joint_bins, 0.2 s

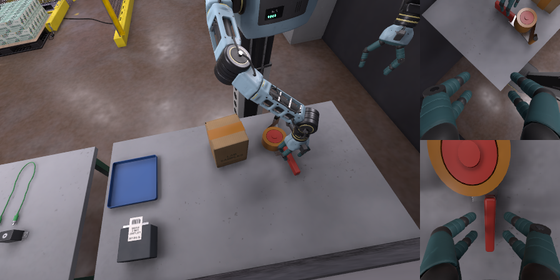R joints 77 14 -113 64 89 -60 -34, 518 -78 67, 1 1 -100, 3 100 1, 45, tips 18 -31 131, 19 31 131, -19 30 131, -19 -31 131. L joints 99 95 -101 135 -87 67 -104, 378 270 293, 23 -30 -93, -80 -60 0, 66, tips 19 41 131, 19 -41 131, -19 -41 131, -19 41 131. Torso joints 872. Base. Camera 809 -432 817, -53 5 -85, 26 96 -11

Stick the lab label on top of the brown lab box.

146 137 130 148 136 116 133 102 128 128 128 128 128 128 128 128 128 128 128 128 128 128 128 128 128 128 128 151 128 128 128 128 128 128 128 128 128 128 128 128 128 128 128 128
